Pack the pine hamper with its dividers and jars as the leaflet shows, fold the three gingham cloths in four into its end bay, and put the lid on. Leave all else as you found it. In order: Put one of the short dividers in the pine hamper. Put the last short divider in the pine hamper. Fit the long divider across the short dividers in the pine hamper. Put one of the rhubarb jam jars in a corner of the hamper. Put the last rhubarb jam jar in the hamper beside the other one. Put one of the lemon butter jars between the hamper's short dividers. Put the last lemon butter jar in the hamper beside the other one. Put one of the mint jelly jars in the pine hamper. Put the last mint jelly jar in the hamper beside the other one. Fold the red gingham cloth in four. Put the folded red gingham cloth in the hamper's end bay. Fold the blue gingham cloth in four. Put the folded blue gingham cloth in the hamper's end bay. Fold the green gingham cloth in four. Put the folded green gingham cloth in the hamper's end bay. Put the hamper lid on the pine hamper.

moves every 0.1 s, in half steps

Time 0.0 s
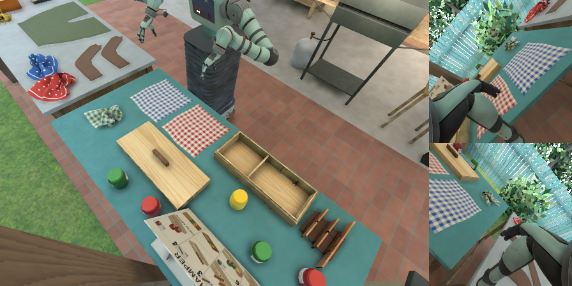C557 R412667541500600500432500427081t513490603i518589604m503590605e379634614 L502676480500600500568500573081t513510603i518411604m503410605e587660502

R500498502 L500496502
B500501500
B501505500
B502510500
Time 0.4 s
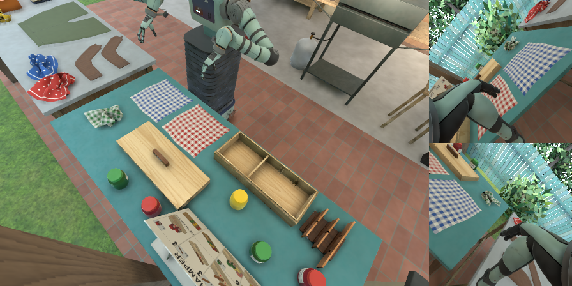C557 R413667540500600500432500427081t513490603i518589604m503590605e380634614 L502676480500600500568500573081t513510603i518411604m503410605e587660501

R504496499 B502516500
B503521500
B504525500
B505530500
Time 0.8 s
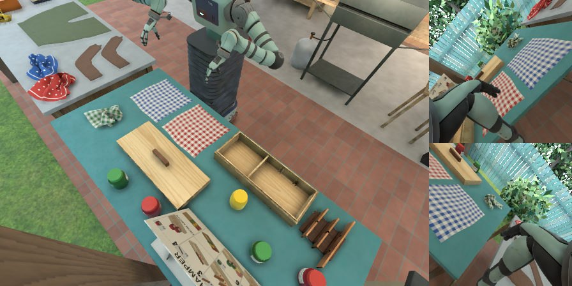C557 R419667532500600500432500427081t513490603i518589604m503590605e385634607 L509676472500600500568500573081t513510603i518411604m503410605e593660494

B506535500
B507540500
B507544500
B508547500
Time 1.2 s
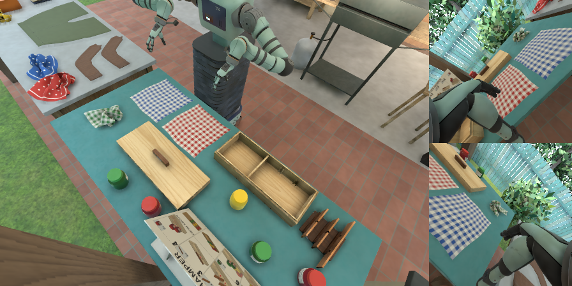C557 R430667518500600500432500427081t513490603i518589604m503590605e396634593 L520676457500600500568500573081t513510603i518411604m503410605e603660481

L504498501 B508551500
B509555500
B509559500
B510562500
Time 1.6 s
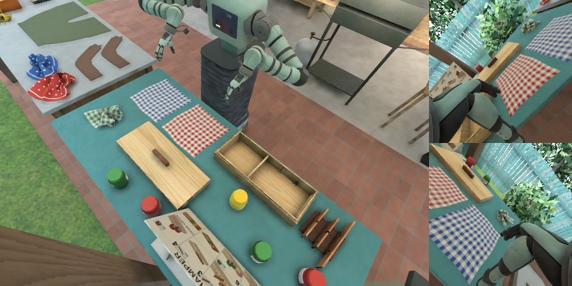C557 R446667498500600500432500427081t513490603i518589604m503590605e411634574 L535676438500600500568500573081t513510603i518411604m503410605e618660462

B510564500
B511566500
B511568500
B511569500
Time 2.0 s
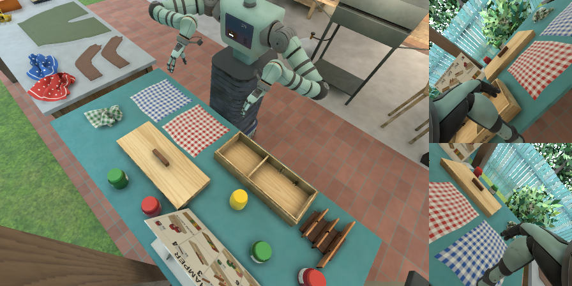C557 R464667475500600500432500427081t513490603i518589604m503590605e429634551 L554676414500600500568500573081t513510603i518411604m503410605e636660438

B512571500
B512572500
B512573500
B512573500
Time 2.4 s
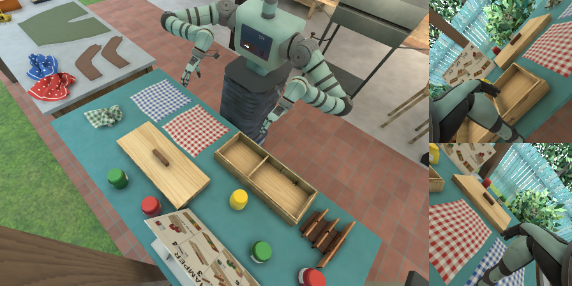C557 R484667449500600500432500427081t513490603i518589604m503590605e449634525 L574676388500600500568500573081t513510603i518411604m503410605e656660413

B511573500
B511572500
B512571500
B511570500
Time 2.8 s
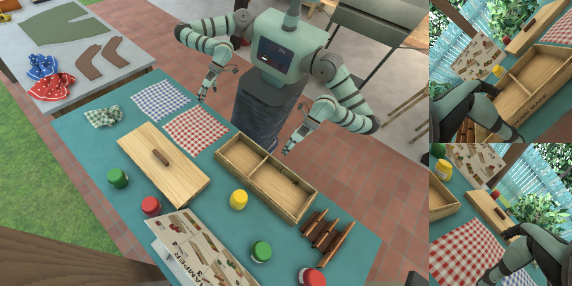C557 R504667424500600500432500427081t513490603i518589604m503590605e469634500 L594676363500600500568500573081t513510603i518411604m503410605e676660388

B511568500
B511566500
B510564500
B510561500
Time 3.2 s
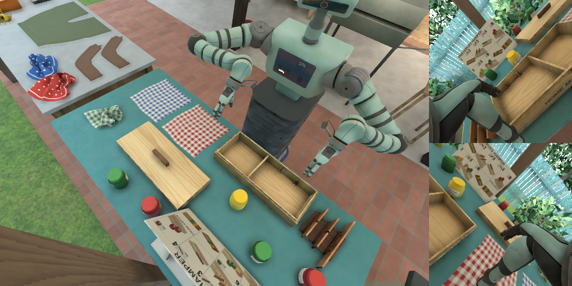C557 R522667401500600500432500427081t513490603i518589604m503590605e487634477 L612676340500600500568500573081t513510603i518411604m503410605e694660364

B510558500
B509555500
B508552500
B508548500
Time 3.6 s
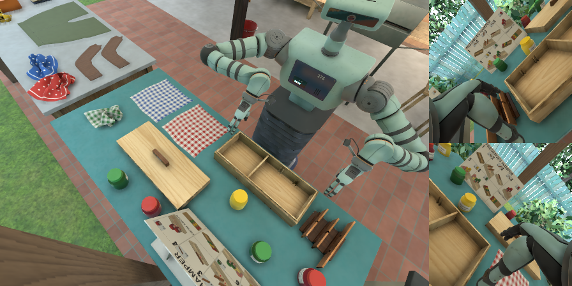C557 R535667384500600500432500427081t513490603i518589604m503590605e502634457 L625676323500600500568500573081t513510603i518411604m503410605e709660345

B507544500
B506539500
B505534500
B505530500
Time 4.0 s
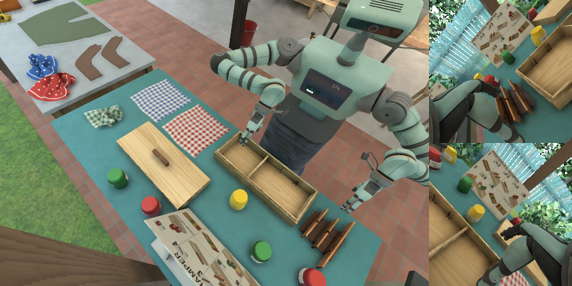C557 R547667368500600500432500427081t513490603i518589604m503590605e513634443 L637676308500600500568500573081t513510603i518411604m503410605e720660330

B504526500
B503521500
B503515500
B502510500
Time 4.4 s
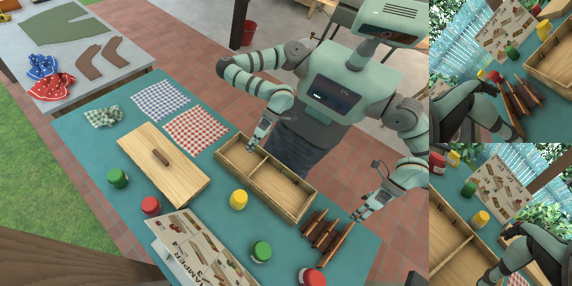C557 R553667361500600500432500427081t513490603i518589604m503590605e519634436 L642676301500600500568500573081t513510603i518411604m503410605e726660323

B501505500
hold
hold
hold
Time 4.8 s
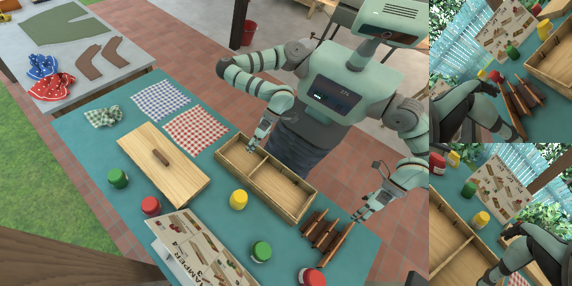C557 R553667361500600500432500427081t513490603i518589604m503590605e520634435 L642676301500600500568500573081t513510603i518411604m503410605e727660322

hold
Lm500501500
L498498502500504500500t500494501i500506501m500506500
L494500501500508500500t500489501i500511501m500512500
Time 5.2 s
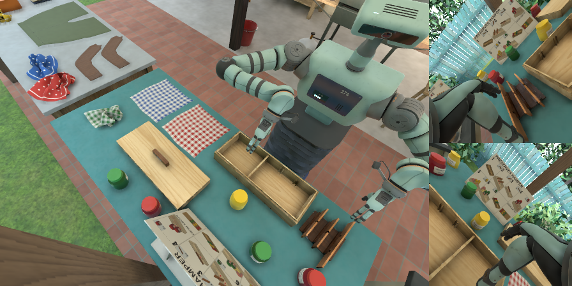C557 R553667361500600500432500427081t513490603i518589604m503590605e520634434 L642676300500600500570500572080t513507604i518415605m503414605e727661322

L490502499500516500500t500488501i500513501m500512500
L486504500500522500500t500488500i500511500m500512500
L484508498498528500500t500489500i500511500m500512500
L479510497500532500500t500488500i500510500m500512500
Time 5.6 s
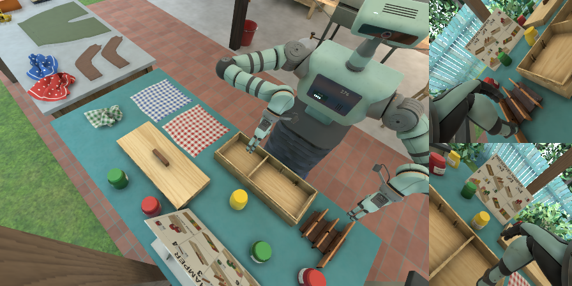C557 R553667361500600500432500427081t513490603i518589604m503590605e520634434 L638679300500600500582500558050t513492605i518430606m504430605e725664322

L479510497500534500500t500488500i500511500m500512500e476526499
L479508497500534502500t500490500i500505500m500505500
L479508497500534502500t500497500i500506500m500505500
L479510497500534500500t500497500m500503500
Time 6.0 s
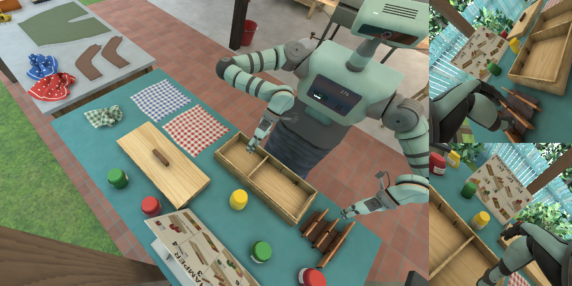C557 R553667361500600500432500427081t513490603i518589604m503590605e520634434 L634681298500600500594500535032t513483605i518439606m504439605e720668322

L479510495500534500500t500497499i500504499m500502499
L479508495498534500500t501487497i500509498m500504499
L479508497498532500500t500498500i500502500m500501500e469514492
L479510497500532500500t500494499i500505499m500503500
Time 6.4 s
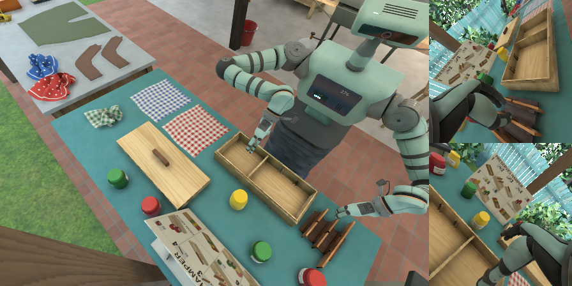C557 R553667361500600500432500427081t513490603i518589604m503590605e520634434 L630684297500600500599500513019t513475603i518445605m504442605e715670320

L479510497500534500500t499505501i500496501m500499501
L479508497500534502500
L479508497500532502500
L479510497500532500500
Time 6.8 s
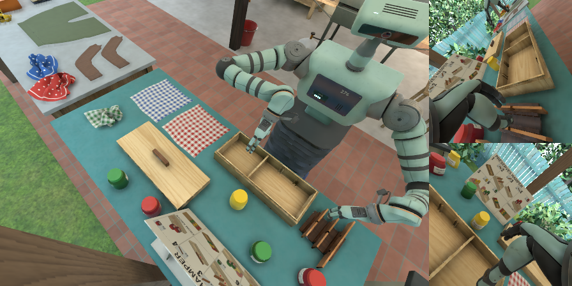C557 R553667361500600500432500427081t513490603i518589604m503590605e520634434 L624687295500600501599500484026t512479604i518442605m504441606e709671317

L479510497498534500500e460504487
L479508497498534500500e458504488
L479508497500534500500e458500486
L479510497500534500500
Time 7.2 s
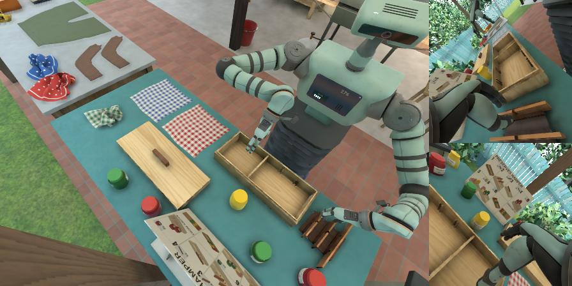C557 R553667361500600500432500427081t513490603i518589604m503590605e520634434 L619690294500600501591500458026t512480604i518441605m504441606e700672314

L477510497500532500500
L479508497500532500500
L479508497498534500500
L479508497498532500500
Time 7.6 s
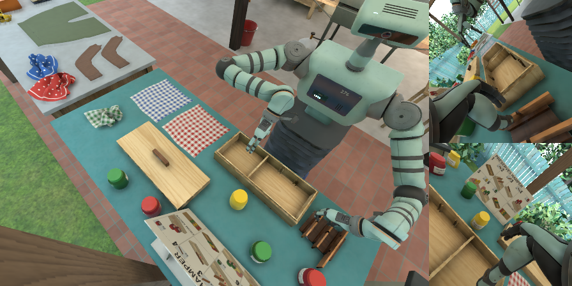C557 R553667361500600500432500427081t513490603i518589604m503590605e520634434 L615693293500600500577500437026t512480604i518441605m504441606e692670311

L481508496500528500500
L486506498500526500500
L490502499498518500500
L494500501498510500500
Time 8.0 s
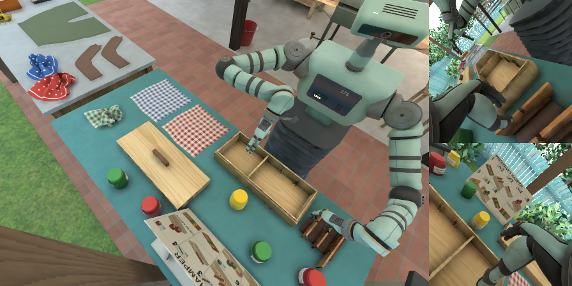C557 R553667361500600500432500427081t513490603i518589604m503590605e520634434 L611694292500600500566500425026t512480604i518441605m504441606e685668309

hold
L500498502500502500500
hold
hold
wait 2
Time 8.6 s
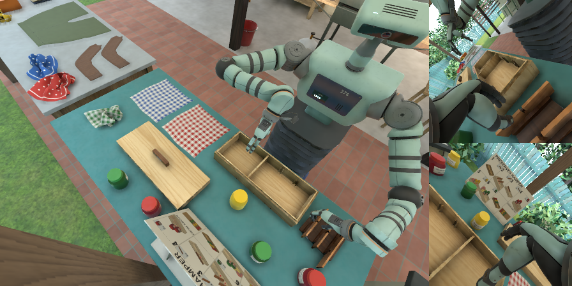C557 R553667361500600500432500427081t513490603i518589604m503590605e520634434 L611695292500600500565500424026t512480604i518441605m504441606e684668309

L503494504
hold
hold
hold
L500500502
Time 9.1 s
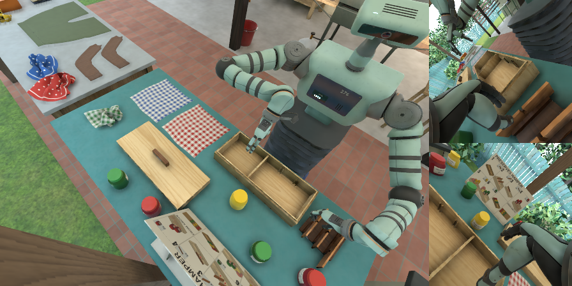C557 R553667361500600500432500427081t513490603i518589604m503590605e520634434 L611694292500600500565500424026t512480604i518441605m504441606e684668309

L500506502
L502514502
L502520502
L500524502e489520512
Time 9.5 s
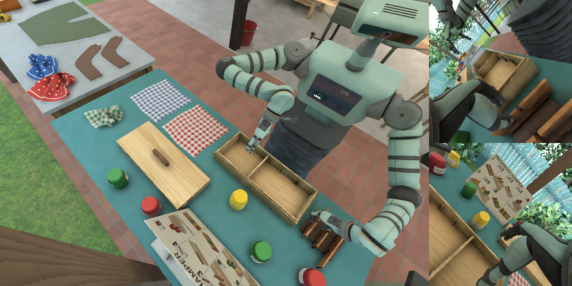C557 R553667361500600500432500427081t513490603i518589604m503590605e520634434 L612698292500600500565500424026t512480604i518441605m504441606e684670310

L500526500
L500524500
L500522502
L502516502498498500500
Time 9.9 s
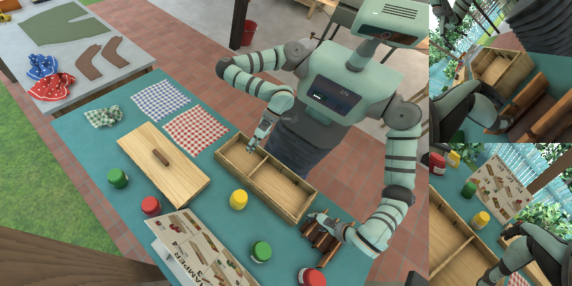C557 R553667361500600500432500427081t513490603i518589604m503590605e520634434 L611704292500600500564500424026t512480604i518441605m504441606e683673312

L500508502
L500502502
hold
hold
Lt500498500i500503500m500503500
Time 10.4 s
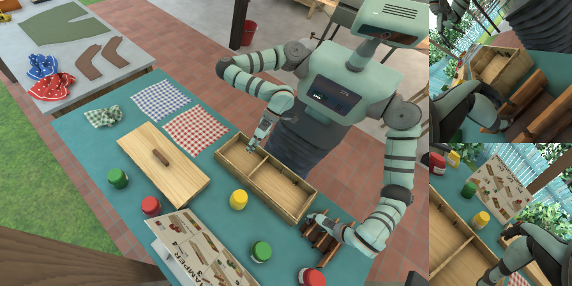C557 R553667361500600500432500427081t513490603i518589604m503590605e520634434 L611705292500600500565500424026t512480604i518441605m504441606e683674313

Lt500495500i500506500m500506500
hold
Lt500496501i500506500m500506500
Lt500497501i500506500m500506500
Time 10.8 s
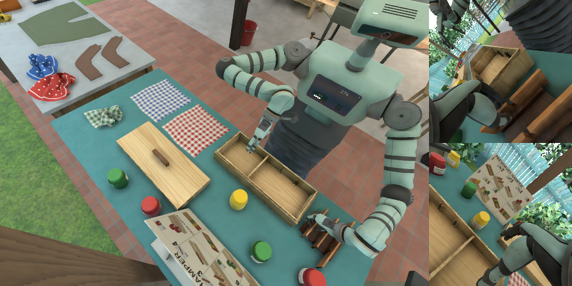C557 R553667361500600500432500427081t513490603i518589604m503590605e520634434 L611705292500600500565500424014t512475605i518448606m504448606e683674313

Lt500496500i500506500m500506500
Lt500494500i500506500m500506500
Lt500493500i500506500m500506500
Lt500494499i500506499m500506499
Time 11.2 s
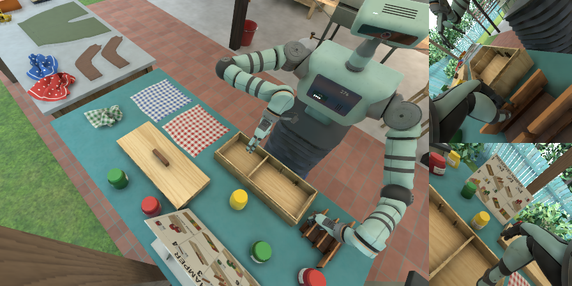C557 R553667361500600500432500427081t513490603i518589604m503590605e520634434 L611705292500600500565500424004t512470605i518454606m504454606e683674313

Lt501492497i500506497m500503498
Lt503478490i499514493m500507495
L500498502t505466481i498521488m501511493
Lt505464478i496523487m501512493
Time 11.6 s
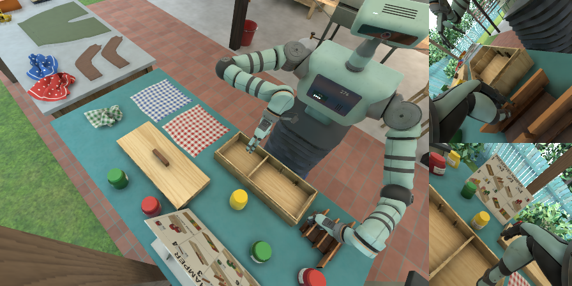C557 R553667361500600500432500427081t513490603i518589604m503590605e520634434 L611706292500600500565500424000t513468604i520456605m505456605e683674313

Lm500513493
Lt505465479i497524486
hold
hold
L500492502
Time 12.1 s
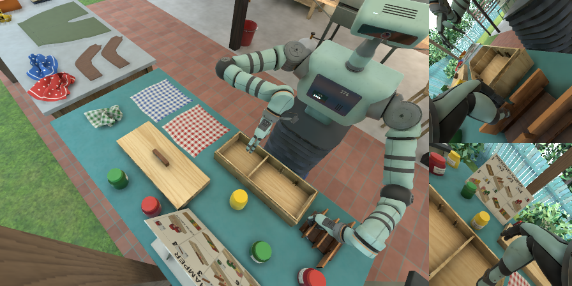C557 R553667361500600500432500427081t513490603i518589604m503590605e520634434 L611706292500600500565500424000t513468604i518456605m504455605e683674313

L502488502
L502482502
L500476502
L500470502
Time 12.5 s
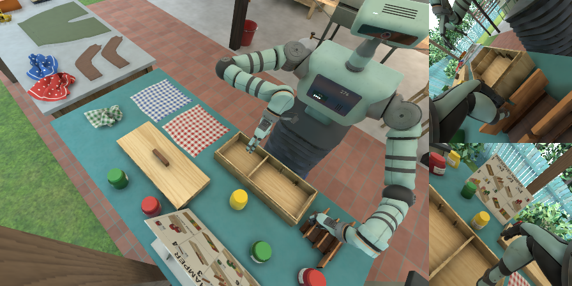C557 R553667361500600500432500427081t513490603i518589604m503590605e520634434 L611702292500600500565500424000t513468604i518456605m504455605e683673312

L500466502
L499458504
L497452506
L491448511
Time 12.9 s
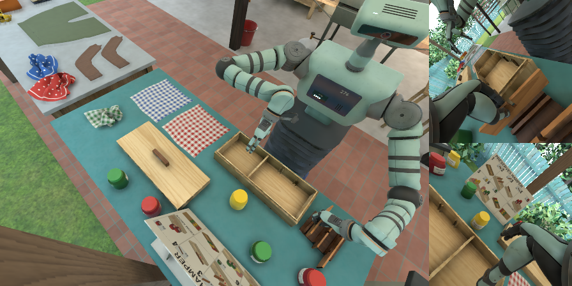C557 R553667361500600500432500427081t513490603i518589604m503590605e520634434 L611694292500600500565500424000t513468604i518456605m504455605e684668309

L486446516e484480488
L478454529
L467468543500498500500
L457480554500496500500
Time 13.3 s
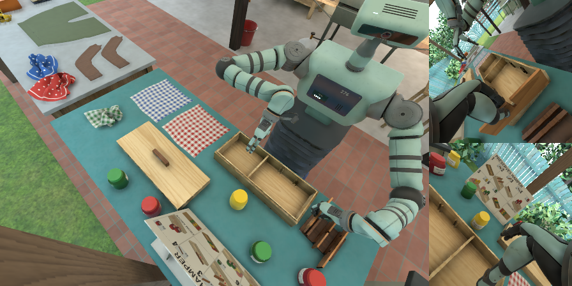C557 R553667361500600500432500427081t513490603i518589604m503590605e520634434 L606685298500600499566499425000t513468604i518456605m504455605e681665307

L450490563502496500500
L445494568502496500500
L445496570500496502500e452518517
L445496570500494502500e450522521
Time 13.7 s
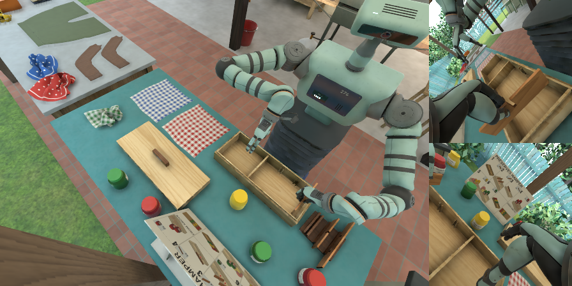C557 R553667361500600500432500427081t513490603i518589604m503590605e520634434 L594684312501600500568500427000t513468604i518456605m504455605e673668309

L447496570
L447498568500496500500
L448498564500496500500
L455502557500496502500
